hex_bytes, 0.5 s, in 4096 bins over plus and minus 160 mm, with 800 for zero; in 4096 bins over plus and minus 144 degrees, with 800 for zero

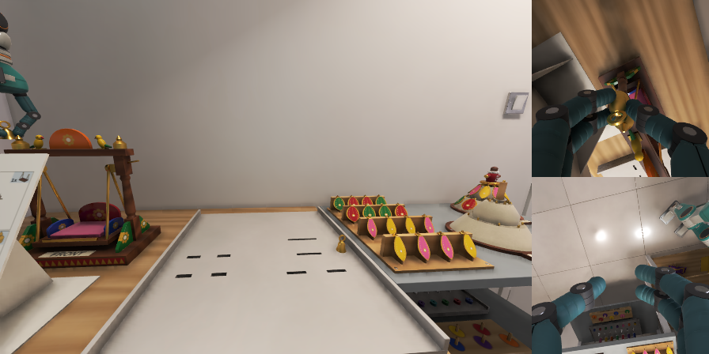R 467 -43 -207, 0 100 2, -100 0 9, 29, tips 0 -24 145, 12 23 146, -12 23 147. L -611 -24 434, -2 100 0, 44 1 90, 8, tips 0 13 145, 12 -12 147, -12 -12 146. Base. Head 46 11. Camera 285, 0 20 98, 100 0 0

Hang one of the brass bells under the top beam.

800800800800800800C388008008008008008008008008008AC712BF480580078CFFF800800800800800800800800800800800800800800
